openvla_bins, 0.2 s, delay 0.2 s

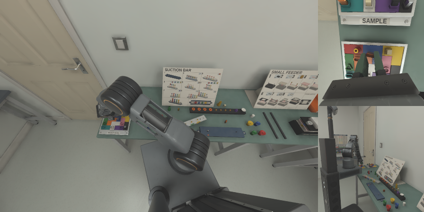R -319 58 811, -7 17 98, 98 -15 9, 18. Base. Camera 785, 0 -54 -84

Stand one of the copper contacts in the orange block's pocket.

121 136 128 127 125 121 1 128 128 128
